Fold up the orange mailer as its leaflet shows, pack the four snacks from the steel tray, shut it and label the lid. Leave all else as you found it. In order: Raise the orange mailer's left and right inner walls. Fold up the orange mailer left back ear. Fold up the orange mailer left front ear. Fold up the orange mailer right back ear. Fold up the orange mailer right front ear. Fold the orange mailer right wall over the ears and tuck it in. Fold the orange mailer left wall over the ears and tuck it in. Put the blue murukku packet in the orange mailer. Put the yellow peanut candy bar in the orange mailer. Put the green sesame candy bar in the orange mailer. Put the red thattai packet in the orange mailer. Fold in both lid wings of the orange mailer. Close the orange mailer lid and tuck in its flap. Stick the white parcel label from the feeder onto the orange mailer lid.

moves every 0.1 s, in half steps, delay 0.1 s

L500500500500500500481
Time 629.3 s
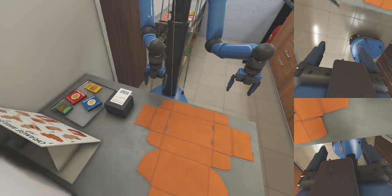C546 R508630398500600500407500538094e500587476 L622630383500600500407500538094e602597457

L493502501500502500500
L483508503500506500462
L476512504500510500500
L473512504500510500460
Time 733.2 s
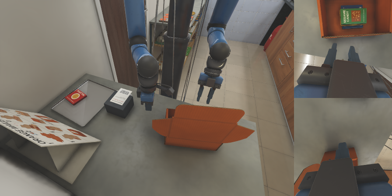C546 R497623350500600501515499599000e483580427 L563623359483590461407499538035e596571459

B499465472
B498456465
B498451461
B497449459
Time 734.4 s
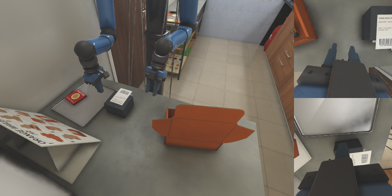C546 R435623380501600500538500593000e441580457 L502623374475590465419500558035e559572462

hold
hold
hold
hold
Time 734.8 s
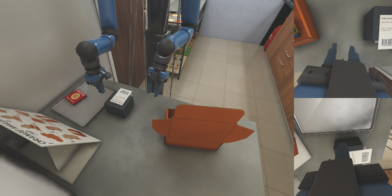C546 R436622379501600500538500593000e442580457 L502623374475590465419500558035e559572462

hold
hold
hold
R472502511497480503500 L456502501504500499495
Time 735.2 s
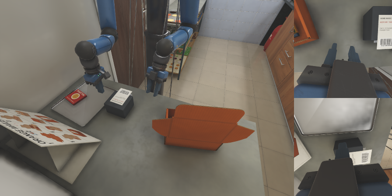C546 R436622379501600500538499593000e441580457 L502623374475590465419500558035e559571462

R438502523494458506500 L405502504508502497490
R422504527494450506500 L383502504508504497500
R419506527494448506500 L380504504510502496485
R421506528494446506500 L380504504511502497500
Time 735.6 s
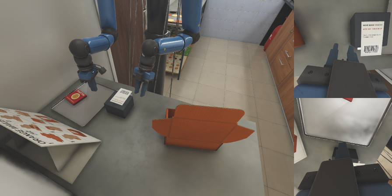C546 R421623385498600495503505600000e440582464 L479624374477593472419498559020e556580440

R422504530493446507500 L383502504510502499495
R425504530493446507500 L384504506511504497500
R425502530494446508500 L383504507511504497495
R422504530494446508500 L381502506510502499500
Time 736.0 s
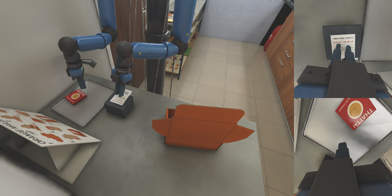C546 R403624391496599489463509592000e438582469 L453625375479596480421495561010e535583424

R421506528493446507500 L383502504510502499500
R422510527493446507500 L381502503511502497500
R425516527494448508500 L381502503511504497491
R443546520496462507500 L383504504510504499500
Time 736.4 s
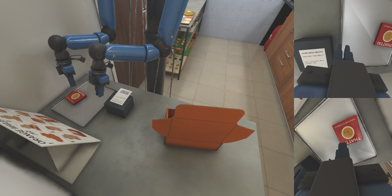C546 R386627397497598482429511570000e436582470 L426625376481597488421492561000e511579414

R470580510499478504500 L385504504510502499500
R492564506 L425500504
R500524503500498500500 L473498501
L500500500501500501500
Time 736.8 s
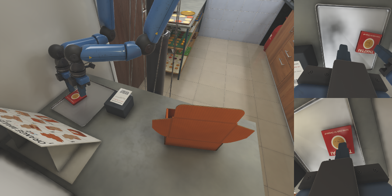C546 R382639399498598481422510562000e436582471 L409626377482598492422491562000e496573409

hold
hold
hold
R497522494499498501500 L497502494
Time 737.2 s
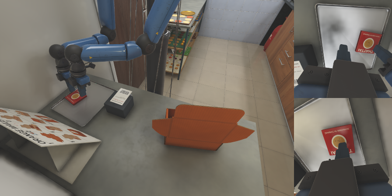C546 R382638399497598481422510562000e436582471 L410626377481598493422490562000e496573409

R496540490 L497502492
R499534493 L499500493
R501520499
R503510500
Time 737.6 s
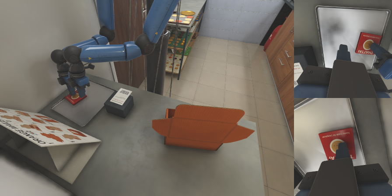C546 R382645397497598480422510561000e435582470 L410626375481598493422490561000e495572409

R503506500 L501500501499500501500
R510506493
R520506486 L500500500
R523506483
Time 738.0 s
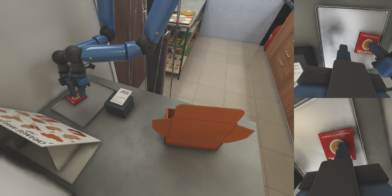C546 R384645396497598480422510561000e435582470 L410626376481598492422490562000e496572409

R521506484
R514506491
R507504499
R504494501
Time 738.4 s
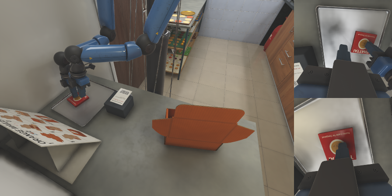C546 R386645394496598480422509561000e436582469 L410626376481598492422490562000e496573409

R499484504 L496504501
R479478516 L486524511
R462478530 L476546521
R453478538 L469556525
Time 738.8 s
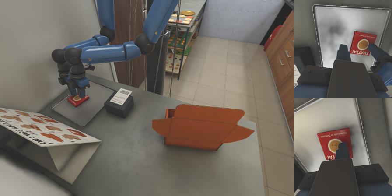C546 R382642397497598480422510561000e435582470 L407632378481598492422490561000e493571409

R453480538 L469554525
R470488524 L479532516
L494510506
R501500499500500500500
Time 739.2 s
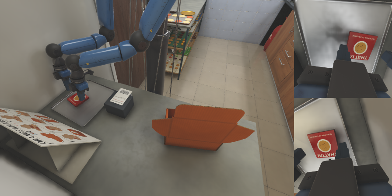C546 R376639403497598480422510561000e434582471 L402639382481598492422490562000e489569410

hold
R500498500
hold
L497498500
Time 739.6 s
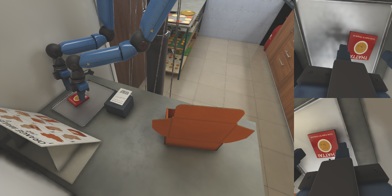C546 R376639402497598480422510561000e434582470 L403639381481598492422490562000e489569410

R500500500
hold
hold
R507518496 L499518504
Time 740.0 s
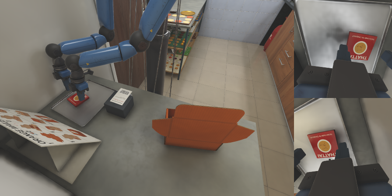C546 R376639402497598480422510561000e434582470 L402639381481598492422490562000e489569409

R513538493 L494538506
R508540494 L496540504
R501532499 L499532501
R500524500 L500522500
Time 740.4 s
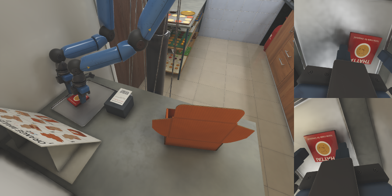C546 R377647401497598480422510561000e434582470 L402647382481598492422490562000e486567409

R500516500 L500514500
R506506497 L497508503
R510500493 L493502507
R510500493 L490502510
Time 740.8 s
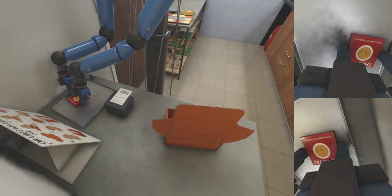C546 R379649400497598480422510561000e434582470 L401649383481598492422490561000e485566409

R506500494 L490502507
hold
hold
R503496497 L494496506
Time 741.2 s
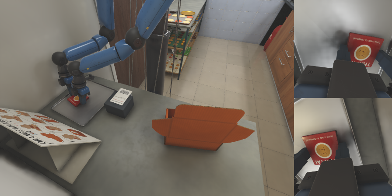C546 R379649400497598480422510561000e435582470 L400649383482598492422490561000e484565409

R503488497 L494488506
R503476497 L493474504
R506464497 L494462506
R506450497 L494450506
